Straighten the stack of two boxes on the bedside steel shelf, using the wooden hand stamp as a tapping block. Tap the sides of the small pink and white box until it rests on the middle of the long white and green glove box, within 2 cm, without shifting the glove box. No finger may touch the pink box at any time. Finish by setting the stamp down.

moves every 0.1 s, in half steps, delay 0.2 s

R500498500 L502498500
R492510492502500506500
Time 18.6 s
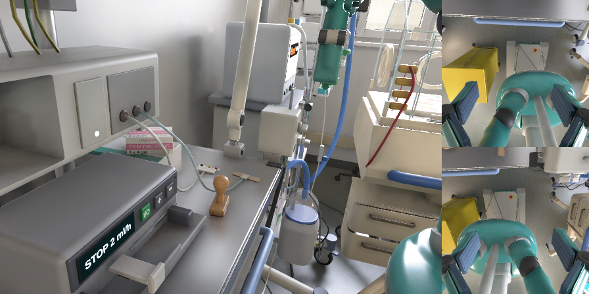C523 R560517421500600500536500593096e622494422 L535516352500600500536500593096e581494311

R477528479505498516500
R464544468509496526500
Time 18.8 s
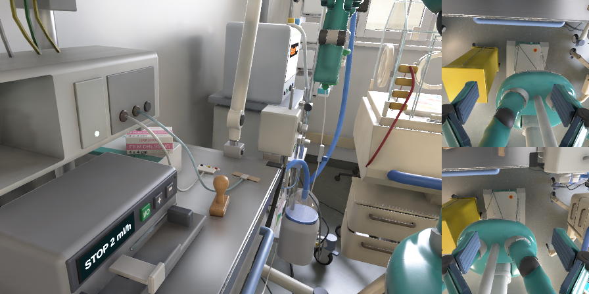C523 R559518421499600500536500593096e622494422 L535516352500600500536500593096e581494311

R456554462512496531493
R450560457512496533500
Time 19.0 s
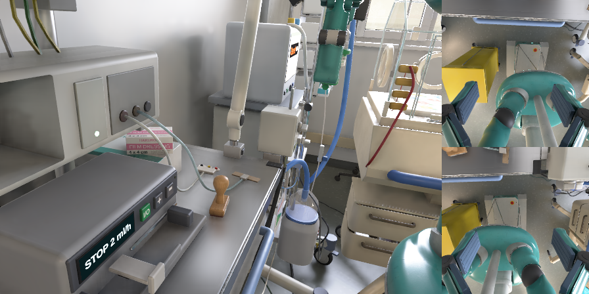C523 R556522418492600503535500594096e625494422 L535516352500600500536500593096e581494311

R446562457510496536493
R446562457510496538500
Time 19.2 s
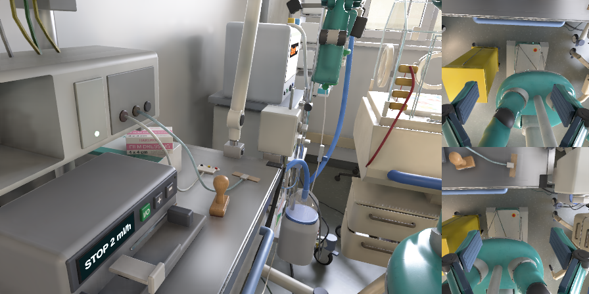C523 R551529414481598507534500594089e629492422 L535516352500600500536500593096e581494311

R448564457512496537496
R446564457512494535500
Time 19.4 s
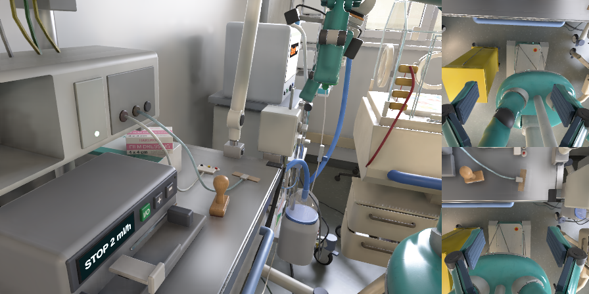C523 R545536409468594511532500595084e632492422 L535516352500600500536500593096e581494311

R444562457510494536495
R443562455510492536500
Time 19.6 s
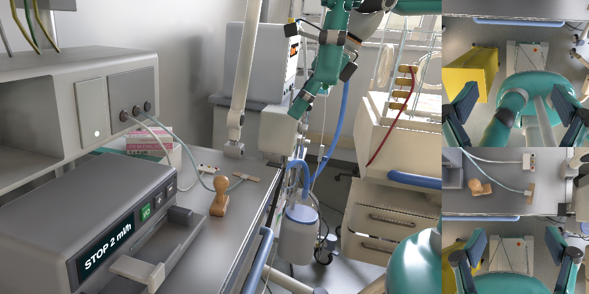C523 R539543405456589515531500595081e633491421 L535516352500600500536500593096e581494311

R441564455510492538495
R441564455508492536500
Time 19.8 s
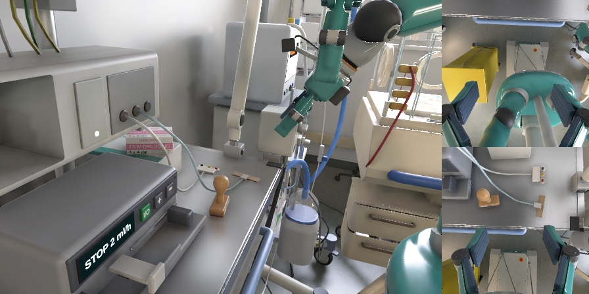C523 R533550400445582517529500596075e631491419 L535516352500600500536500593096e581494311

R441562455508490534500
R448556461508490530500
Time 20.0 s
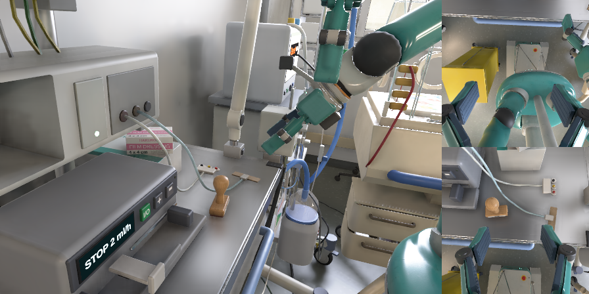C523 R527557396434573518526500597071e627492417 L535516352500600500536500593096e581494311

R456546466505490526500
R473528477503494518500
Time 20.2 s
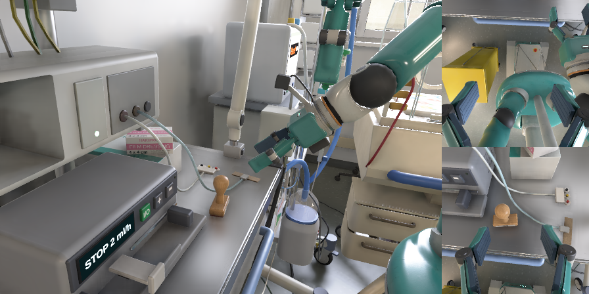C523 R520564391426564518523499597071e621493414 L535516352500600500536500593096e581494311

R487510491
R498498498
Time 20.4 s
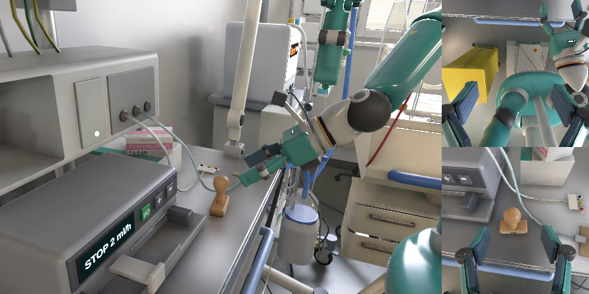C523 R516569388420558516520499598071e615495411 L535516352500600500536500593096e581494311

hold
hold
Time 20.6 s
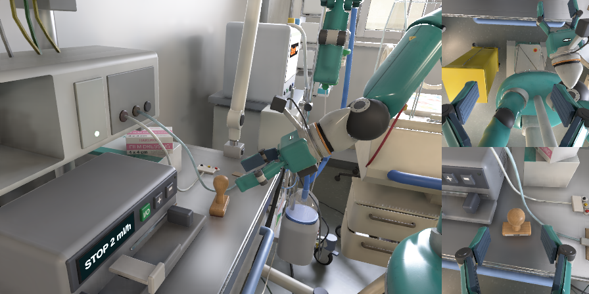C523 R515570387419556516519499598071e613496410 L535516352500600500536500593096e581494311

hold
R500496500
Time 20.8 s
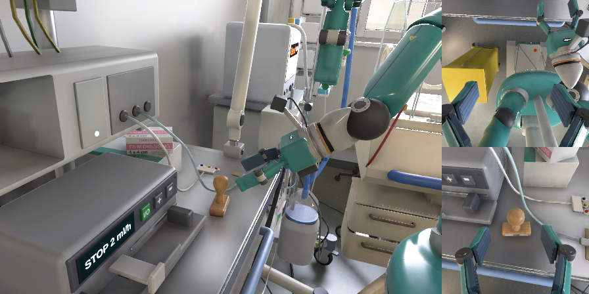C523 R516569387419556516519500598071e613496410 L535516352500600500536500593096e581494311

R500494500
hold
